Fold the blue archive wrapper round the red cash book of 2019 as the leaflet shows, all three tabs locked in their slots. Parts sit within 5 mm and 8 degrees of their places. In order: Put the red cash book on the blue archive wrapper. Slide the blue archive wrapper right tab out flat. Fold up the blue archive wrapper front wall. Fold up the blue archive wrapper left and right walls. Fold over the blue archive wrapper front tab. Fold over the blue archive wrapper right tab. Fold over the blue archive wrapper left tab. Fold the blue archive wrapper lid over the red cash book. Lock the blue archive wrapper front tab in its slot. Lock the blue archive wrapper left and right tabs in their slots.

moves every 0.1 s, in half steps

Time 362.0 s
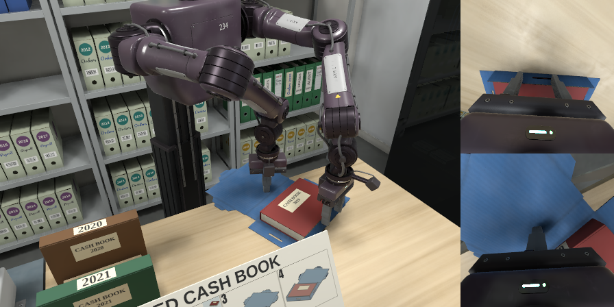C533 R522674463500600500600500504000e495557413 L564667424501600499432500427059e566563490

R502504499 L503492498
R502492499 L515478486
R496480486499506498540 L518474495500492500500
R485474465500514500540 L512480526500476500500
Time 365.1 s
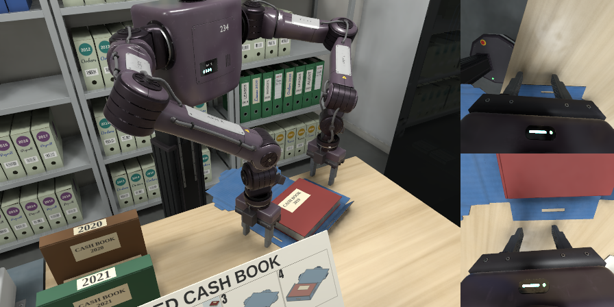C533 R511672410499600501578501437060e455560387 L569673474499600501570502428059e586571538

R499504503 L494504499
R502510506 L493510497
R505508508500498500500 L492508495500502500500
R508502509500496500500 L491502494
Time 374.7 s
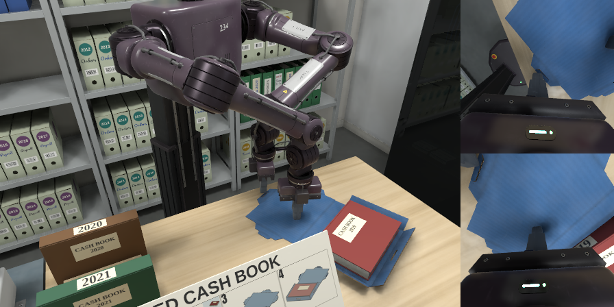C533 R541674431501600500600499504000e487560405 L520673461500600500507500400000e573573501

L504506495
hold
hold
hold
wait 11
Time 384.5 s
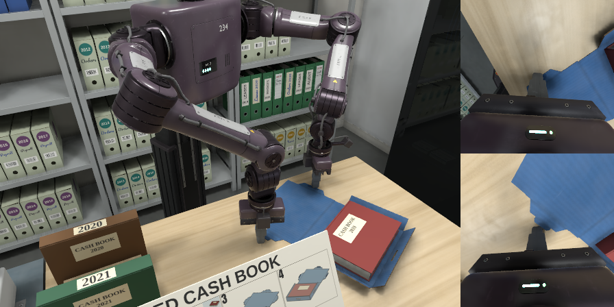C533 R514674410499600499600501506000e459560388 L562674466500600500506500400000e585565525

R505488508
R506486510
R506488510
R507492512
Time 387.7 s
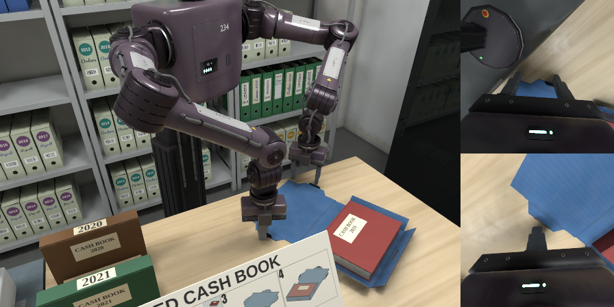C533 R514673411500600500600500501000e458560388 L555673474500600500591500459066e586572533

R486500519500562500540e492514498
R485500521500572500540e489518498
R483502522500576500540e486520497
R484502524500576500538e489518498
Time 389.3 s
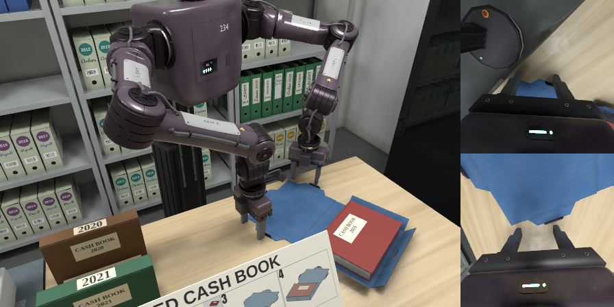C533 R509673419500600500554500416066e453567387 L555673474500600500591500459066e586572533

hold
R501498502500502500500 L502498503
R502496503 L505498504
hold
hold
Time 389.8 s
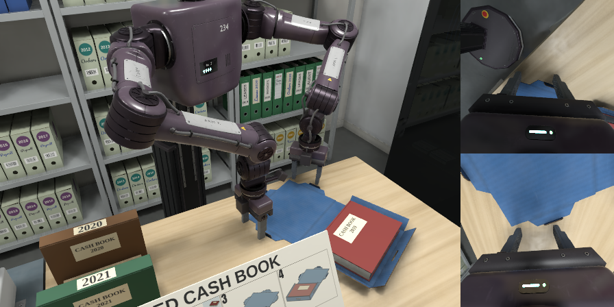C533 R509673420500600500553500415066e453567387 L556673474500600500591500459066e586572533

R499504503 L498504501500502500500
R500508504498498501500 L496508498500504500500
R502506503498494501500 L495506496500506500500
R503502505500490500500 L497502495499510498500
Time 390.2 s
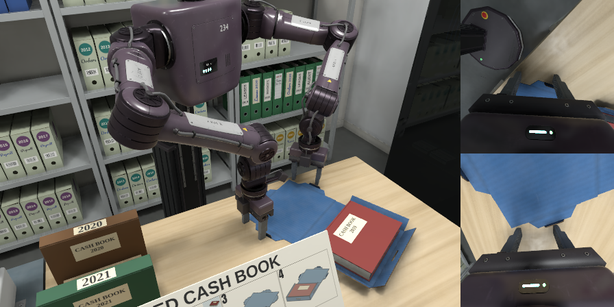C533 R510674420500600499555500417066e455567388 L556674474500600500590500457066e586572533

R503500505500488500500 L496500493500514500500
R505500504499488498500 L495500492499514498500
R505494504490492492500 L494496494494508490500
R503490505484498486500 L492492495488502481500
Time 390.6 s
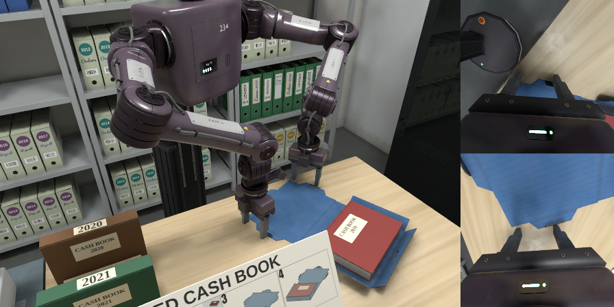C533 R510674420501600496561496421066e455567388 L556674473504600499587496450066e585572531

R504492510488514489500 L490492495489486486500
R504494514496528493500 L487496494494470494500
R501492513503526498500e509500504 L488492496499472503500
R502488511511520502500 L490488495500480512500
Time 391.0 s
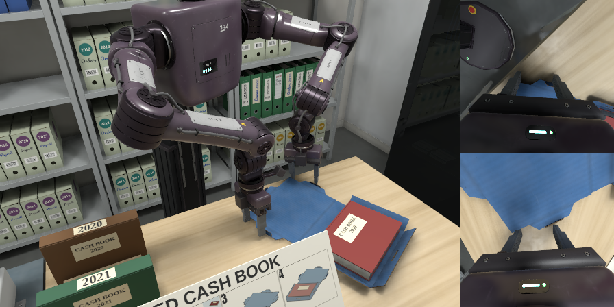C533 R510672421504599490548489413065e456568388 L555672473511599498593489464065e585573530

R505488511528518511500 L489488493505482530500
R505490516542516514500 L485490491508484542500e502496511
R499492524531512509500 L477494498506488532500
R489494535 L467496507
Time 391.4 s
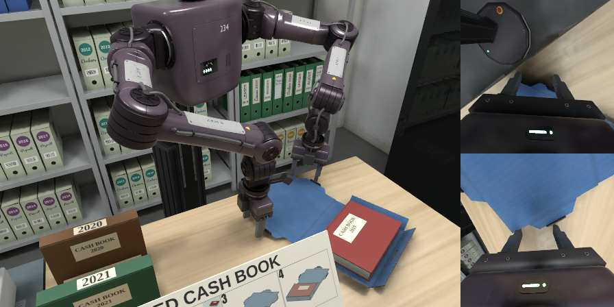C533 R508671422494599509540511409065e453567387 L554671475490599505595511472065e586572533

R474496552 L450496522496496505500
R462494564505506497500 L439496534
R456496568 L435496539495498503500
R457496567e485506498 L436496538
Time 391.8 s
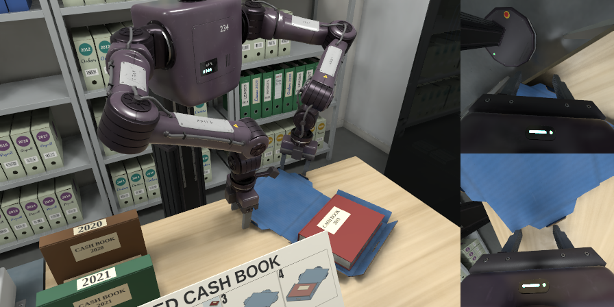C533 R499671431493599510539512409065e449569387 L545671484489599505595512471065e586574539

R459496566 L435498536
R459498566504508495500 L437498535
R457496567 L436498538e498508511
R459496566 L435496536496496505500
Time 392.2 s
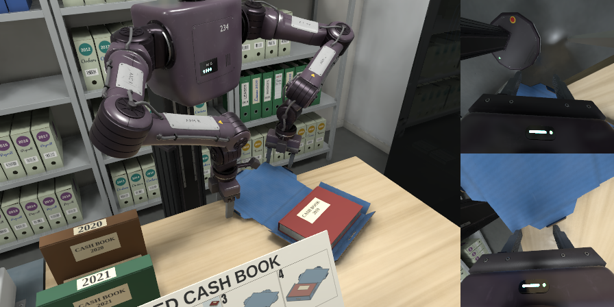C533 R487671442494599510539512409065e446571387 L534671494489599505595512471065e586575543

R470496554 L446496527
R483494541506508498500 L459494514
R500480526510508501500 L476482499498494508500
R510468515514508500500 L488470489499494513500
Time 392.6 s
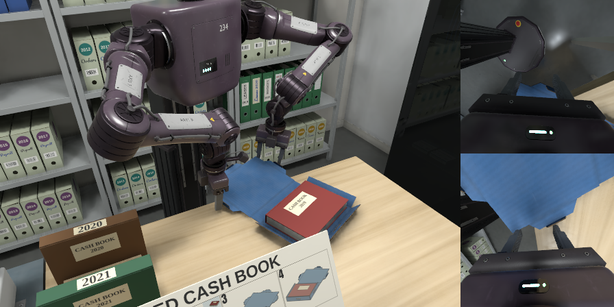C533 R481670449493599511538513409065e444572387 L528670500488599506594513469065e585576544

R515474512 L490476485498492511500
hold
hold
hold
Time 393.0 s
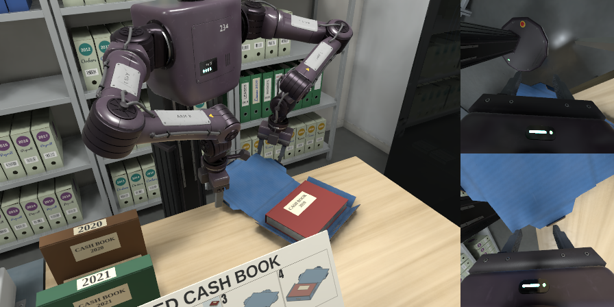C533 R481667448491598515537517409065e443571386 L528667500483598507594518470065e586574546

R524454504 L501456476497494502500
R538412493e500448493 L515414464e511440491
R551396480e501434494 L528396451493494500500e511402484
R561396469501508494500e497464499 L536398442493494497500e505398482
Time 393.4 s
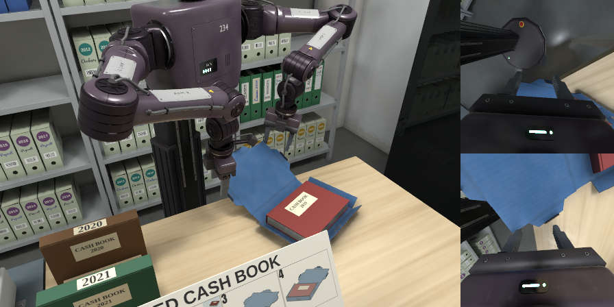C533 R487650443491599515538517409065e443562385 L534650494485599507594517469065e588562545

R571402460495506492500e515408505 L545402433493494493500e500418481
R568420462491506489500e523402507 L544422434492494491500e498446485
R524482504500508493500e508470505 L496488479494494502500e501494497
R469556555513508499500e492540495 L444556528496492512500e502540511
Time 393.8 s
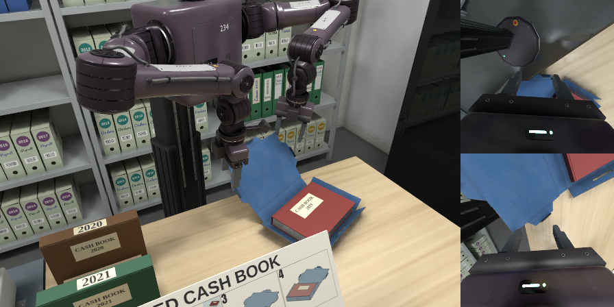C533 R492642438492599511538513408065e445549386 L540642489488599507594514469065e587551542

R449594573514508500500 L423596546497492514500e503564508
R455600564510506496500 L431602541496494509500
R469578536507496496500 L462578529496504505500
R482542509505484497540e493520500 L488546519497514502500
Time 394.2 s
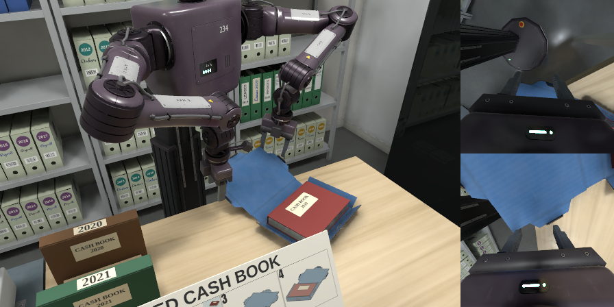C533 R483660447492598516542518411066e444562385 L530661498484598507592518465066e588563543

R502496499502474496540e504488500 L502512511497514499500
R524460501500466496500 L499486506496512498500
R563458498500454496500 L489472498493512493500
R595474492500444496500 L480468494494516490500
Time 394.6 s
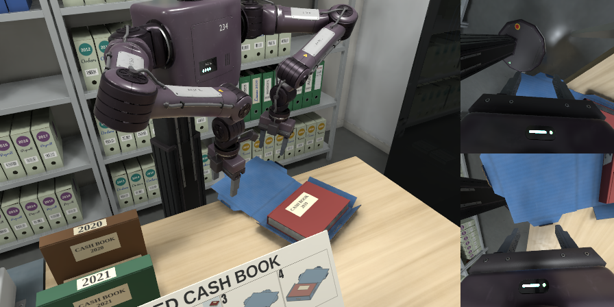C533 R492654446490599513567516428082e451558386 L529658499488599505588513455066e588562543

R612490486498440494500e592480525 L474474486494518490500
R613504481500440493500e586482531 L468482483494518490500
R611508470500440493500e576484535 L462490481494516490500e486494421
R606506459497440492500e566484534 L459494481494516490500e480486413
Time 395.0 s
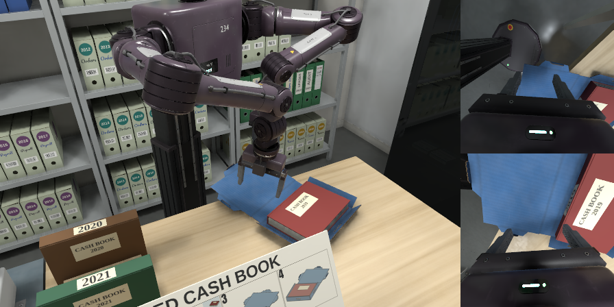C533 R515655442490599509591513460106e470554393 L524654495495600502583505444066e586561528

R601506450497440492500e560484535 L458498482494518490500e474482407
R597504441499438491500e553484535 L460498482494518490500e467486410
R596502435499438491500 L466498484495514492500e469488425
R598504434499438491500 L475500487496510493500e473490446
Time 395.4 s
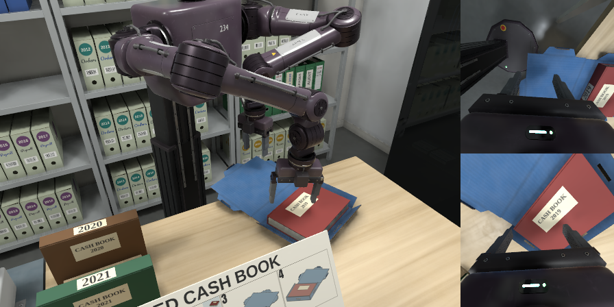C533 R539656427492600504599507511106e482551401 L515654491503600497575496434066e579558508

R599502435497438492500 L487498494498506497500
R599502435497440492500 L496498500
R598504438499440491500
R592510440499440491500
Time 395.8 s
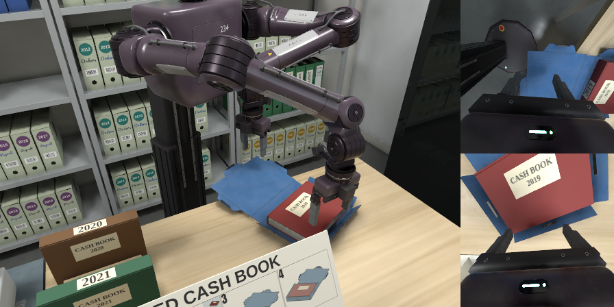C533 R559657415496600501587503550106e494552413 L514654490504600496573495432066e577557504

R568524454497448492500e546562561
R539536473498460494500e528568548
R511528488498480497500e515544528
R500508496498494497500
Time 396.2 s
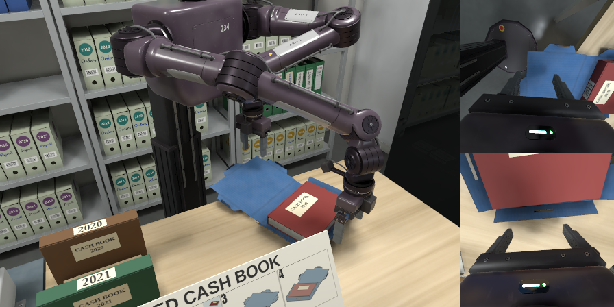C533 R570663408500600500568500573106e501562423 L514654490504600496574495432066e577557505

hold
R494500502500500500500
hold
hold
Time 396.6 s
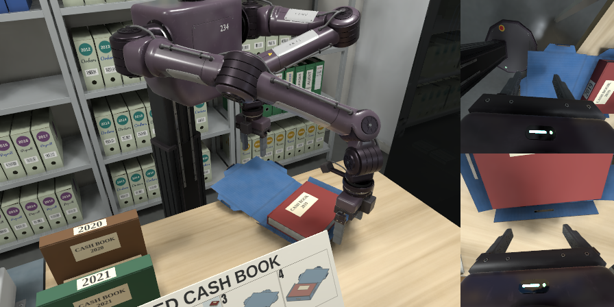C533 R570663408500600500568500573106e501563423 L514654490504600496573495432066e577557505

hold
hold
R491498501
L496500500
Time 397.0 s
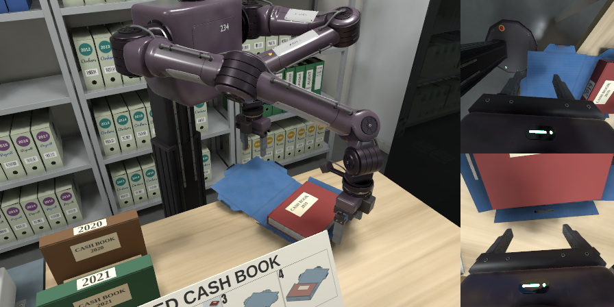C533 R570663408500600500568500573106e501562422 L514654490504600496574495432066e577557505

R493496500
hold
R496498500
hold
R497510502 L498516501
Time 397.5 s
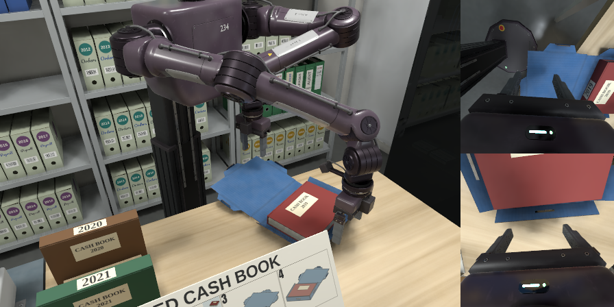C533 R570663408500600500568500573106e501562422 L514654490504600496573495432066e577557504

R498534504e509544525 L498556504500502500500
R497542507e508550528 L499572503
R492524510e502524511 L504554500
R488502507e497502495 L506528494
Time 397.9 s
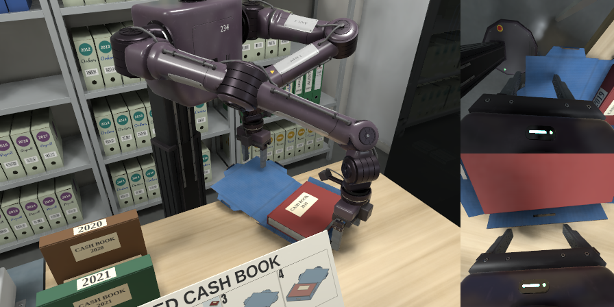C533 R570670409500600500568500573106e502568425 L515666490504600497573495432066e577566505

L508510490
L514476484
L523422476
L532390468
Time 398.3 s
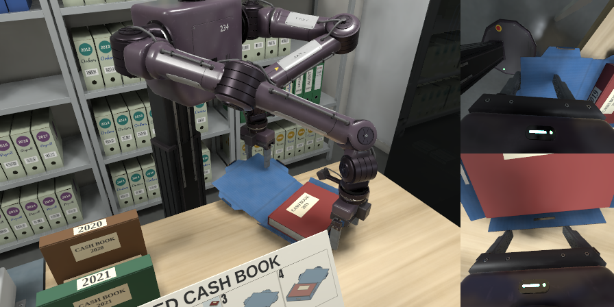C533 R569669409500600500568500573106e501568423 L518660487503600497573495432067e579560508

L538394462e512412537
L539408461502500499479e507412538
L542418457505500504500e501416542
R494500502500500500500 L546428452506500506500e502436544
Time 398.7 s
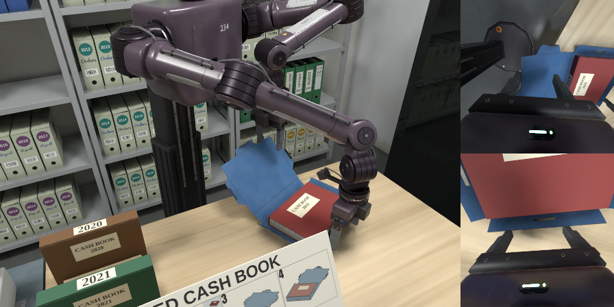C533 R569669409500600500568500573106e501568424 L527640479502600499573498431066e581541517

L558438442e497448533
L569452430e489448516
L576464426e488464503
L556482443495500496476e494486499
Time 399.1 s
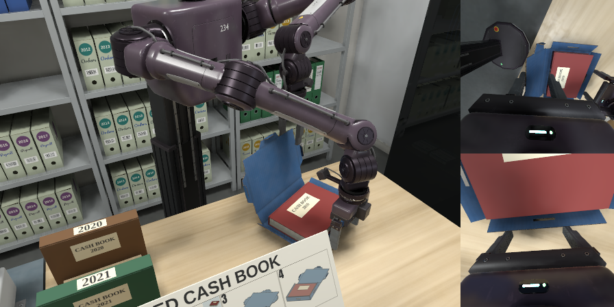C533 R569669409500600500568500573106e501568423 L542629465500600501573500431046e579531521

L510508489489500490500
L478522518488500489475
L480520517493500493500
L493518507498498497492
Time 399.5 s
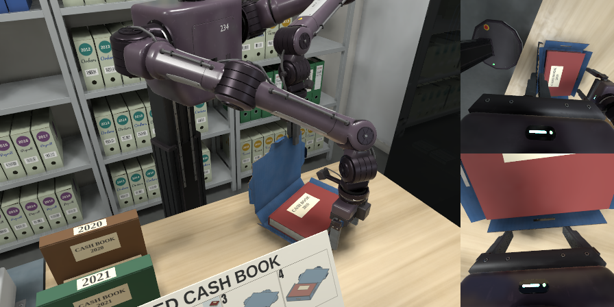C533 R569669409500600500568500573106e501568423 L542631465506600494572492432004e579532521

hold
hold
hold
L506502494500500500500
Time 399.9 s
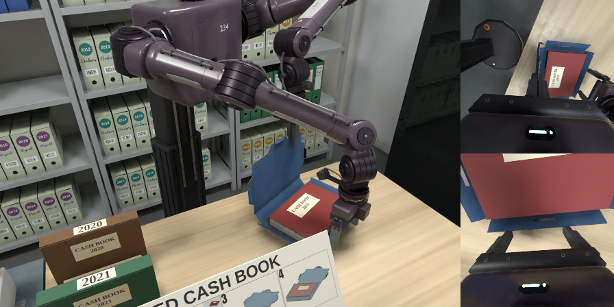C533 R569670409500600500568500573106e501568424 L542632465505600495573493432001e580532521

L519498481507500507500
L532496468513500513500
L539500461517500515500
R492490495500506500461 L524504475508500509500
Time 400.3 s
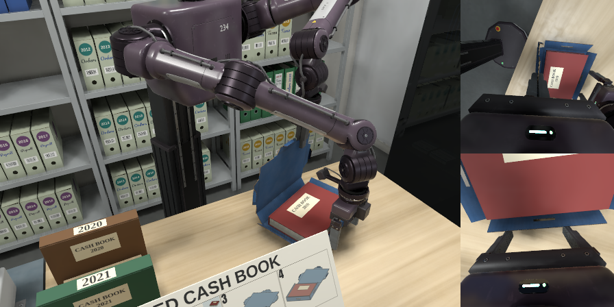C533 R569669409500600500568500573106e501568423 L546631461496600504573506431001e579534518

R486472485500518500500 L488510510492498491500
R473452472500532500500 L462516533483498480500e505496516
R458438467500544500500 L464520532
R441438464502550499500 L482524516499500498500
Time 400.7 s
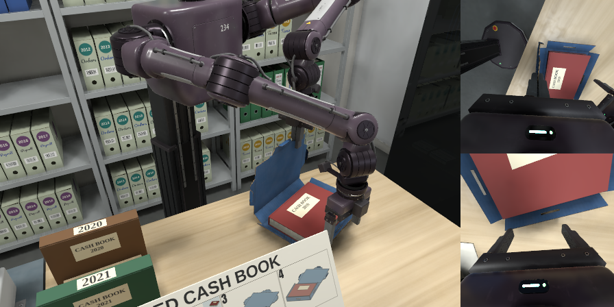C533 R565662405500600499580500560102e495561414 L544633463499600501573502432001e580533520

R431446466502552499500 L501530497513500513500
R424454470500552500500 L515532483525500524500
R420456475501552502500 L523532476531500530500
R417454481501552502500e429464455 L515520486521500522500
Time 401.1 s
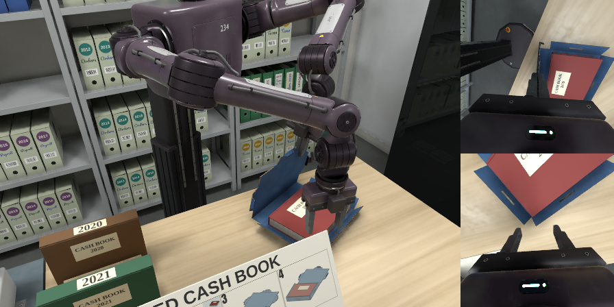C533 R551651398501600499597500524067e478555398 L546638461487598512571518432001e579539514

R415452492500554500500e430454464 L491496508499498498500
R418448512500554500500e432458472 L474480526483500480500
R424446529501552502500e438460480 L469474529476500473500
R429448538501552502500e449460490 L478480521482500478539
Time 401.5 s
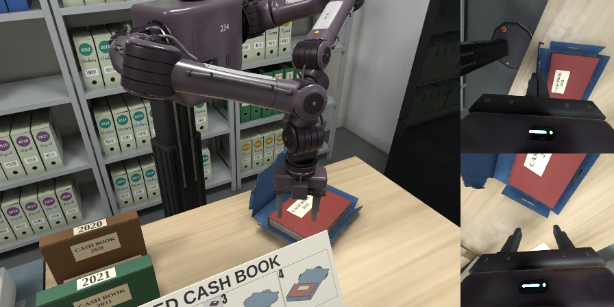C533 R531639398501600499598499479067e461544390 L543636463494600506573509432001e580536518

R435452543501552502500e452456495 L492490510492500491500
R438460548501552502500e456464497 L501494502500500500540
R440470559501552502500e462468500 L502490499503500501540
R441484571501552502500e468480499 L512482511500492500540
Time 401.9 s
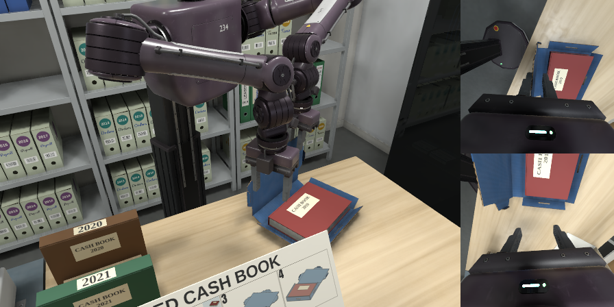C533 R517630408501600499582499443067e450536389 L543634464498600502573503432028e580535519

R440496578501554502500e479496497 L537476533498476497538
R448504575501550502500e491508496 L553478554497466495500
R462508564501540502500e499504498 L548488569498464497500e516500585
R476506544501528502500e504496502 L532498562499472498500e512504568
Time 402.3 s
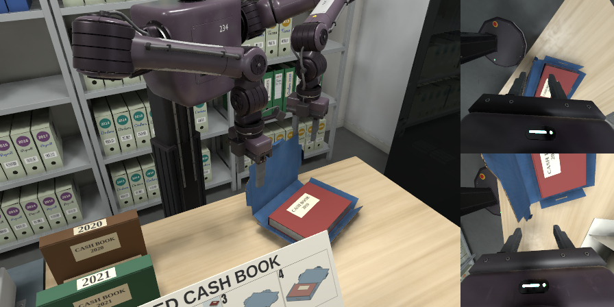C533 R506630423500600499556499417067e446536389 L552630474500600500586500449053e583534535

R487502520e504494502 L514500534e505504535
Le502502506
R496502498502500499500 L496500498
hold
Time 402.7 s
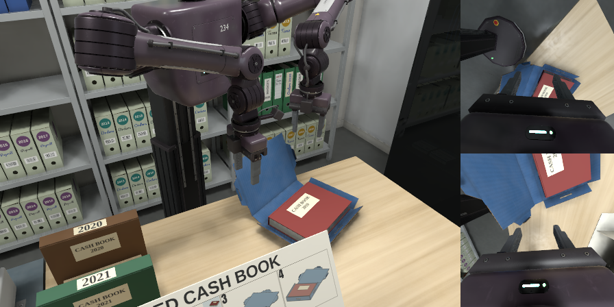C533 R505631426500600500551500414067e446535389 L554630478500600500589499454066e584534539

L497500502500500500500
hold
hold
hold
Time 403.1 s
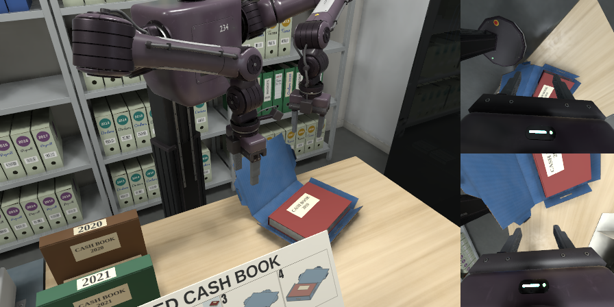C533 R505631426500600500551500414067e446535389 L554630478500600500589500454066e584534539

hold
hold
hold
R501500502
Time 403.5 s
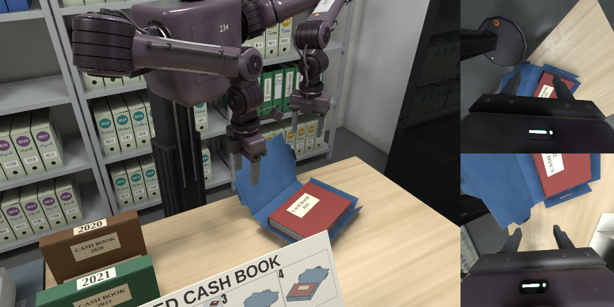C533 R505631426500600500551500414067e446535389 L554631478500600500589500454066e584534539

hold
L498498501
hold
hold
R458518538 L458522538
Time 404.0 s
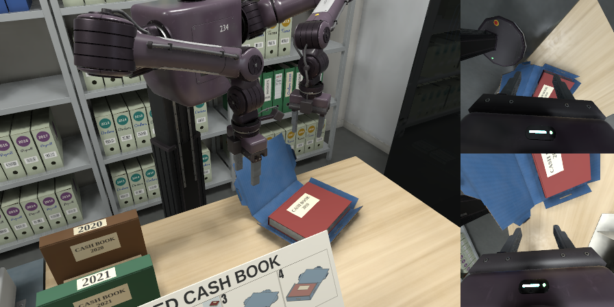C533 R505631426500600500551500414067e446535389 L554630478500600500589500454066e584534539

R424536571498502501500 L422540568500498500500e508522502
R450526563498510501500 L432528543500492500500e504510483
R501504532500514500500 L468506494498486501500
R538490493 L510490460501490502500
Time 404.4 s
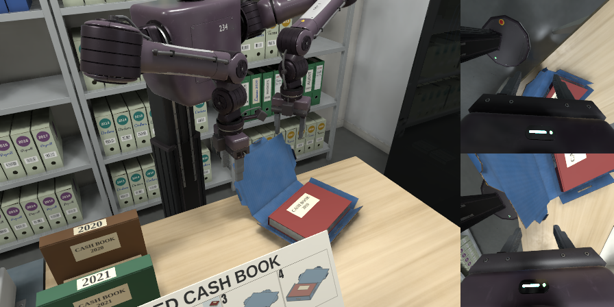C533 R496636437500600499546499411067e450538389 L542636485500600499591499460066e584537537

R554480461e509486506 L541480448
R556476450500502500500e506482506 L551476446
R554476451e508488505 L551476449
R558478446e516492506 L557480445
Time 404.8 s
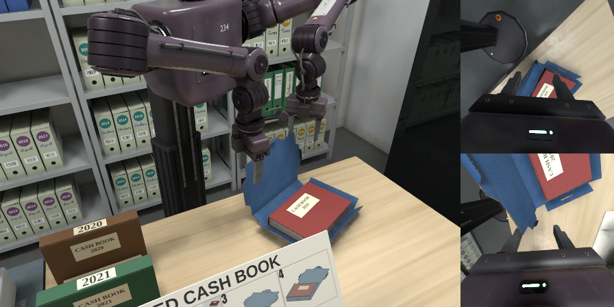C533 R507632429499600500545500411067e452535390 L551632475499600501592501461066e583534534

R565486438500498500507e522496505 L568486438497500499507
R572500431502496496500e524504504 L573500432494504502500
R576518429504494491514e522514501 L577516430490506504514
R569536433504496488500e522526498 L573536435489504505500
